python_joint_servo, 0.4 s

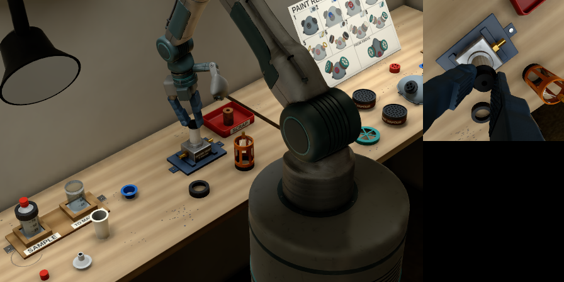R joints 7 51 96 -11 41 -124, 575 -98 131, -14 -11 -98, -80 -57 18, 23. Torso joints 376. Base. Camera -734 884 1279, 63 -49 -60, -65 -76 -6
arm.servo_j([0.124, 0.886, 1.669, -0.188, 0.718, -2.165])
arm.gripper.move(0.023)
torso.move(0.376)
base.move(0.000, 0.000, 0.000)

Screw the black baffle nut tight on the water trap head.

arm.servo_j([0.176, 0.898, 1.640, 0.045, 0.767, -1.401])
arm.gripper.move(0.012)
